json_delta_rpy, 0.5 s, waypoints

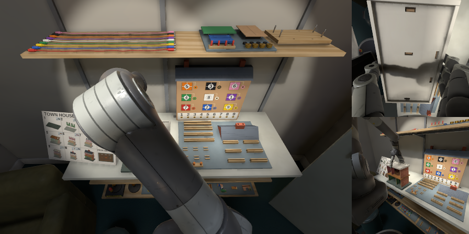R 586 127 255, 0 0 -100, 96 -29 0, 149, tips 0 -88 177, 30 85 179, 0 85 179, -30 85 179. Base. Camera 18 133 889, 68 -21 -70, -30 -96 0

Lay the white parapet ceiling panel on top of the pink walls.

{"arm": {"position": {"x": 0.5, "y": -0.5, "z": -4.0}, "grip": 0.89, "thumb": {"thumb_x": 0.0, "thumb_y": 6.3, "thumb_z": 1.9}, "index": {"index_x": 0.0, "index_y": -3.1, "index_z": 1.1}, "middle": {"middle_x": 0.0, "middle_y": -2.7, "middle_z": 0.9}, "ring": {"ring_x": 0.0, "ring_y": -3.1, "ring_z": 1.1}}, "base": {"forward": -0.1, "left": 0.0, "turn_left": 0.0}}
